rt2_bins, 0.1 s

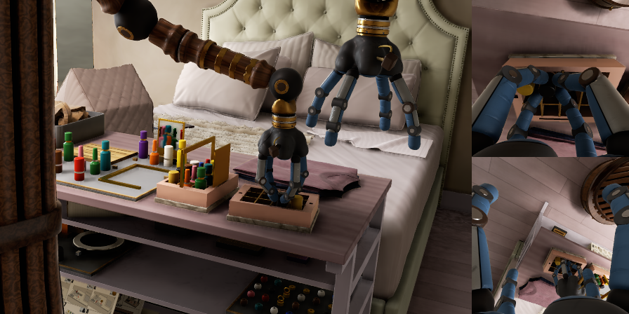R 414 -502 326, 0 0 -100, 0 100 0, 195, tips 0 -110 179, 109 0 179, 0 109 179, -109 0 179. L 577 -224 81, 4 -2 -100, -93 36 -4, 31, tips 0 18 177, 21 3 177, 0 -33 182, -22 3 177. Base. Camera -594 -1002 553, 76 60 -26, 63 -77 6

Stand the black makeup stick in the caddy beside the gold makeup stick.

0 128 128 128 128 128 128 0 128 128 128 128 128 128 128 128 128 128 128 128 128 129 129 128 128 128 189 128 130 129 128 128 129 128 129 129 128 128 129 128 128 128
